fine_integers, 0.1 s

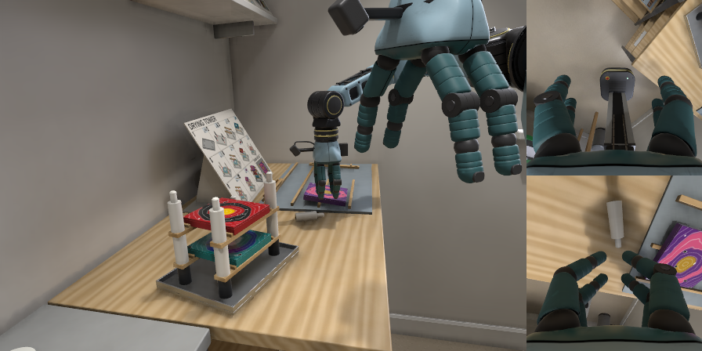R 300 -489 80, 0 0 -100, -35 -94 0, 20, tips 18 -18 131, 19 18 131, -19 18 131, -19 -18 131. L 498 40 303, 0 0 -100, 0 -100 0, 112, tips 19 66 131, 19 -66 131, -19 -66 131, -19 66 131. Base. Camera 739 294 372, -31 -91 -26, -94 34 -6
29986,-48853,7964,-30876,5613,55,1974,1834,-1761,13087,1857,1833,13135,-1857,1797,13087,-1857,-1772,13083,49775,4018,30257,-31394,1,40,11170,1857,6611,13104,1857,-6609,13103,-1857,-6608,13104,-1857,6615,13101,0,0,0

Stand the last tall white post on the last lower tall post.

29748,-49431,6830,-31117,4472,-25,1983,1835,-1781,13093,1857,1823,13140,-1857,1842,13075,-1857,-1827,13068,49747,4032,30275,-31395,-1,31,11170,1857,6611,13104,1857,-6609,13103,-1857,-6608,13104,-1857,6615,13101,9,-5,-1
